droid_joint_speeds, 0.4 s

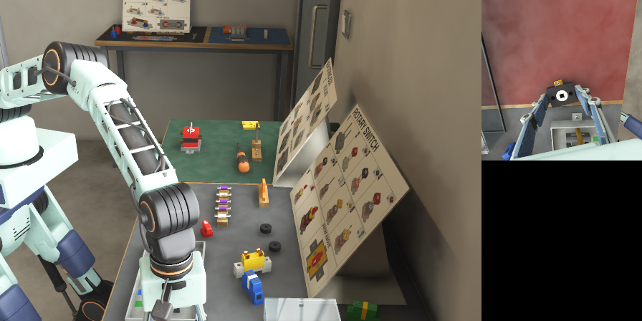R joints 21 63 -19 55 18 65 22, 603 -328 25, 0 0 -100, -87 -50 0, 64. Torso joints 366. Base. Camera 866 -865 681, -25 86 -45, 96 29 2

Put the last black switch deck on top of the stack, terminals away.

[0.00, 0.00, 0.00, 0.00, 0.00, 0.00, 0.00, 0.66, 0.000, 0.000, 0.000, 0.000]
